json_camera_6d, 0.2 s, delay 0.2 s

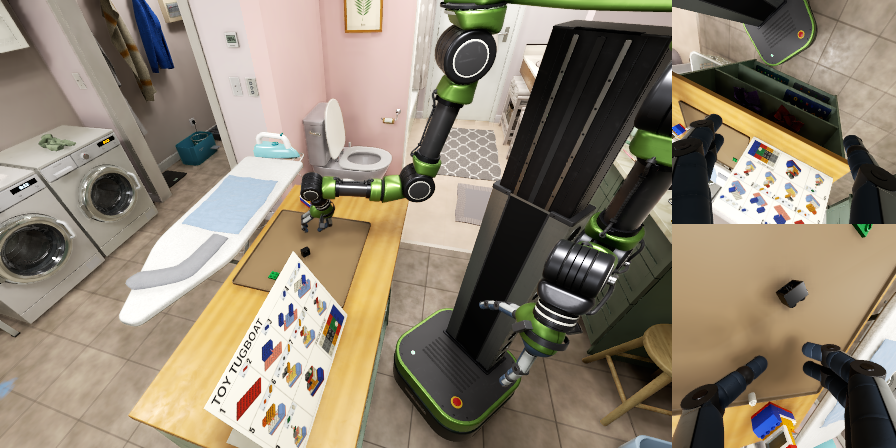R -89 16 1205, -33 59 74, -94 -12 -33, 37, tips 0 -27 144, 12 28 146, -12 28 146. L 336 242 634, -19 50 84, -4 85 -52, 126, tips 0 75 145, 12 -74 147, -12 -74 147. Base. Camera 880, -6 -76 -65
{"right": {"position": [-0.089, 0.016, 1.205], "rotation": [0.100, 0.801, -0.590, -0.937, -0.124, -0.327], "gripper": 0.037, "thumb": [0.000, -0.027, 0.144], "index": [0.012, 0.028, 0.146], "middle": [-0.012, 0.028, 0.146]}, "left": {"position": [0.336, 0.242, 0.634], "rotation": [0.981, 0.136, 0.139, -0.044, 0.853, -0.520], "gripper": 0.126, "thumb": [0.000, 0.075, 0.145], "index": [0.012, -0.074, 0.147], "middle": [-0.012, -0.074, 0.147]}, "base": [0.000, 0.000, 0.000]}

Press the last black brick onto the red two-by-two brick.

{"right": {"position": [-0.101, 0.033, 1.198], "rotation": [-0.547, 0.542, -0.638, -0.802, -0.557, 0.215], "gripper": 0.041, "thumb": [0.000, -0.030, 0.145], "index": [0.012, 0.029, 0.147], "middle": [-0.012, 0.029, 0.146]}, "left": {"position": [0.335, 0.242, 0.634], "rotation": [0.981, 0.135, 0.139, -0.044, 0.853, -0.520], "gripper": 0.126, "thumb": [0.000, 0.075, 0.145], "index": [0.012, -0.074, 0.147], "middle": [-0.012, -0.074, 0.147]}, "base": [0.000, 0.000, 0.000]}
